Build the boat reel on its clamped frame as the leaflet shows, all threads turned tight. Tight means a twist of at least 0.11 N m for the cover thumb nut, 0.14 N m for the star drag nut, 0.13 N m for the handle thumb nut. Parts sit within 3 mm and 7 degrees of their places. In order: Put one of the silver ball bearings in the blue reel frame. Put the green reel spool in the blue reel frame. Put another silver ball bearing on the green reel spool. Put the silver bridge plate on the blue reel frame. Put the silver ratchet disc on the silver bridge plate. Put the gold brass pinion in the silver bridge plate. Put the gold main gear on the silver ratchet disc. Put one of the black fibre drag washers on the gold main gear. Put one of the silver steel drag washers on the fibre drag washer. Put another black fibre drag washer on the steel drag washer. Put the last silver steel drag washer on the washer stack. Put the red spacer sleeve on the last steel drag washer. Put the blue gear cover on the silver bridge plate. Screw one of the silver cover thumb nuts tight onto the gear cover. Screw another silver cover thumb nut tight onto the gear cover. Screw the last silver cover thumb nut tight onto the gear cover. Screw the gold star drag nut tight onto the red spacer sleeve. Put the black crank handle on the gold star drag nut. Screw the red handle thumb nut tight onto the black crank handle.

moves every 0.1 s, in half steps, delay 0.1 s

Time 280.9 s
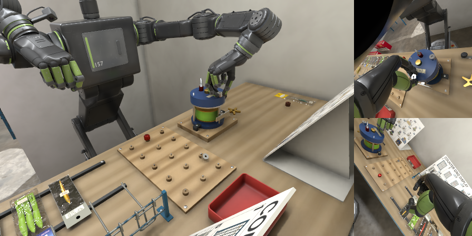C530 R430544366500600500592499460014t518527606i518567608m506543574r490540566l478539560e333511371 L531565403500600499599500486009t514465624i524442625m506440625r490457556l478459551e525522462

L500494500500454500500t500502500i501498500m500497500
L503490500500414500500t500504500i500496500m500495500
L504486505499390498500m500496500e555484620
L502484506499386498500m500499500e542476623
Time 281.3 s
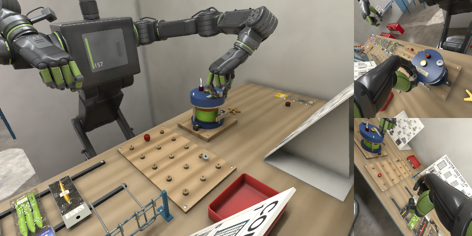C530 R430544366500600500592499460014t518527606i518567608m506543574r490540566l478539560e333512371 L532564402500600500595500530016t514468624i525438625m507436625r490457556l478459551e531521472

L499488506498392501500e526476607
L500494503497398500500e513470587
L500496503497406500500t501501500r500502504l500500503
L498496501497416500500i500499500l500501503e495454548
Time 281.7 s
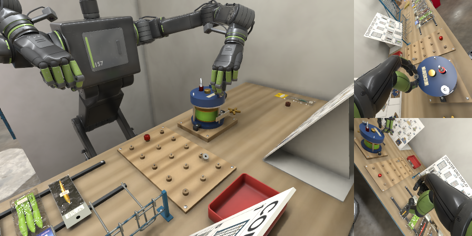C530 R430544366500600500592499460014t518527606i518567608m506543574r490540566l478539560e333511371 L532562403500600501546499589018t514469624i524437625m507436625r490457556l478459551e537515495

L498496501497424500500t501501500r500502507l501502506
L500496503498426501500l500502504e485444513
L500496503498426501500r500500504l500500503
L498496501500428500500i499500500r500500502l500500502e485460486
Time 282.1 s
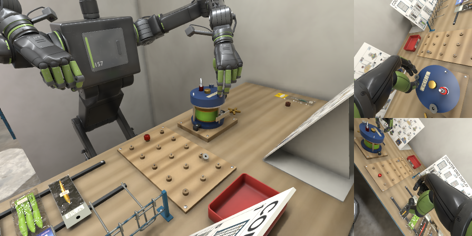C530 R430544366500600500592500460014t518527606i518567608m506543574r490540566l478539560e333511371 L532562403499600500489500599019t515470624i524436625m507436625r490460563l478461557e536504502

L497498502500424500500r500500502e495494476
L498498501500412500500r500500502e505522462
L498498501499400498500l500500501
L498496501499390498500
